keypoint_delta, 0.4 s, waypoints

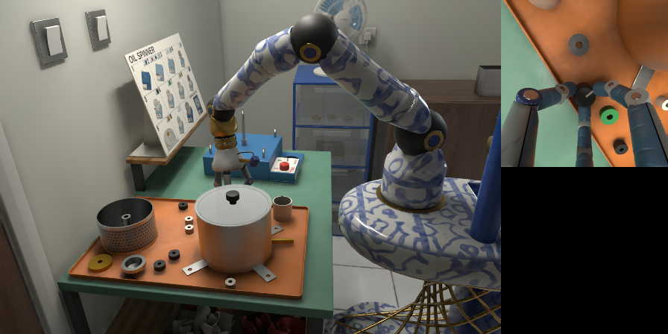R -67 555 929, 8 98 -19, -92 0 -40, 25, tips 0 -20 146, 17 11 146, -18 11 146. Base. Camera 594, -2 44 90, 100 4 0

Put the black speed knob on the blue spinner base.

R558451530475501491497502525t500508497i490494496m510494495 B500500500
